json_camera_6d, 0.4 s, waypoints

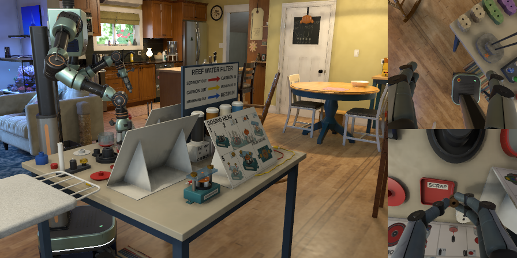R -325 88 1655, 6 96 27, 44 -27 85, 7, tips 0 -12 145, 12 12 147, -12 12 147. L -435 -270 2355, 33 89 30, 21 24 -95, 126, tips 0 75 145, 12 -74 147, -12 -74 147. Base. Camera 1386, 1 -97 -25
{"right": {"position": [-0.325, 0.088, 1.655], "rotation": [-0.894, -0.072, 0.442, 0.444, -0.270, 0.854], "gripper": 0.007, "thumb": [0.000, -0.012, 0.145], "index": [0.012, 0.012, 0.147], "middle": [-0.012, 0.012, 0.147]}, "left": {"position": [-0.435, -0.270, 2.355], "rotation": [0.919, -0.378, 0.109, 0.211, 0.240, -0.948], "gripper": 0.126, "thumb": [0.000, 0.075, 0.145], "index": [0.012, -0.074, 0.147], "middle": [-0.012, -0.074, 0.147]}, "base": [0.000, 0.000, 0.000]}

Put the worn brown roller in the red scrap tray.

{"right": {"position": [-0.331, 0.146, 1.617], "rotation": [-0.916, -0.104, 0.388, 0.402, -0.229, 0.887], "gripper": 0.000, "thumb": [0.000, -0.004, 0.142], "index": [0.012, 0.006, 0.145], "middle": [-0.012, 0.004, 0.144]}, "left": {"position": [-0.434, -0.270, 2.355], "rotation": [0.918, -0.382, 0.109, 0.212, 0.238, -0.948], "gripper": 0.126, "thumb": [0.000, 0.075, 0.145], "index": [0.012, -0.074, 0.147], "middle": [-0.012, -0.074, 0.147]}, "base": [0.000, 0.000, 0.001]}
